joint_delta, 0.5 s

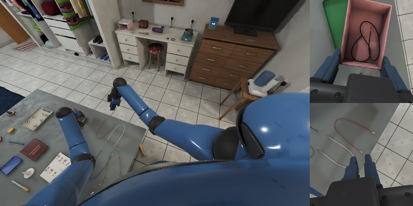R joints -25 37 73 26 -96 -59, 585 127 202, 0 47 -88, 100 0 0, 16. L joints 17 23 78 -5 -76 11, 639 410 104, 38 21 -90, 47 -88 0, 78. Torso joints 715. Base. Camera 99 -23 850, 54 -18 -82, -32 -95 0

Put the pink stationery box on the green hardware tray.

L493576368412520720492 B500500500
